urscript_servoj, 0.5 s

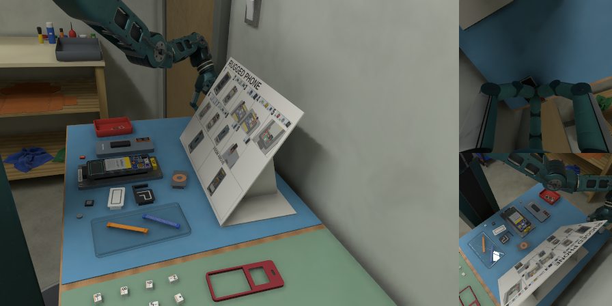R joints -25 47 44 -40 -97 -83, 586 158 27, 1 -1 -100, -27 96 -1, 8, tips 0 -11 137, 11 7 137, -11 6 137. Torso joints 663. Base. Camera -110 -693 498, 61 62 -49, 75 -66 9
servoj([-0.4380, 0.8166, 0.7757, -0.7025, -1.6876, -1.4561])
rq_move(241)
set_thumb([0.000, -0.011, 0.137])
set_index([0.011, 0.007, 0.137])
set_middle([-0.011, 0.006, 0.137])
set_torso([0.663])
set_base([0.000, 0.000, 0.0000])

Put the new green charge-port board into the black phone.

servoj([-0.5024, 0.6423, 1.1770, -0.7222, -1.8766, -1.5926])
rq_move(255)
set_thumb([0.000, -0.001, 0.130])
set_index([-0.002, -0.001, 0.127])
set_middle([0.002, -0.002, 0.126])
set_base([0.000, 0.000, -0.0003])
